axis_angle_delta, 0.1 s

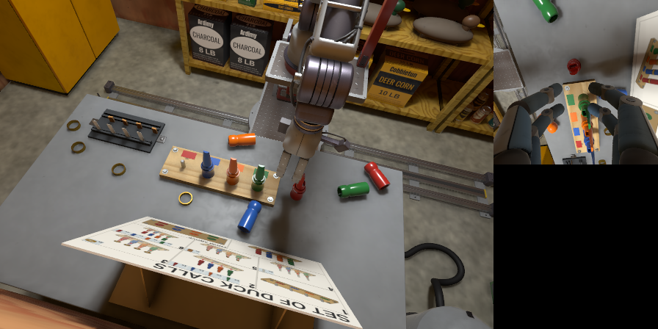R 792 17 995, 1 -1 -100, 99 -11 1, 39, tips 18 -28 147, 18 27 146, -18 27 146, -18 -27 146. Camera 1188 -26 1583, -52 -8 -85, -26 96 6

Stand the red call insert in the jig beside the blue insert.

position: -0.3 1.8 -0.9; rotation: 0.09 -0.04 -1.00 5.0; gripper: 3.9; thumb: 0.0 0.0 0.0; index: 0.0 0.0 0.0; middle: 0.0 0.0 -0.1; ring: 0.0 0.0 -0.1
